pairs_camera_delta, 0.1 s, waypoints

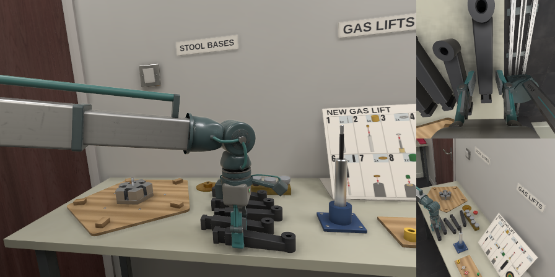R 72 220 573, 7 98 17, -29 19 -94, 41. Base. Camera 343, -7 -98 -17

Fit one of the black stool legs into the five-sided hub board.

position x=+0 y=+0 z=+0 rotation rx=+0.0 ry=+0.3 rz=+0.1 grip=-40 | base forward=+0 left=+0 turn_left=+0.0
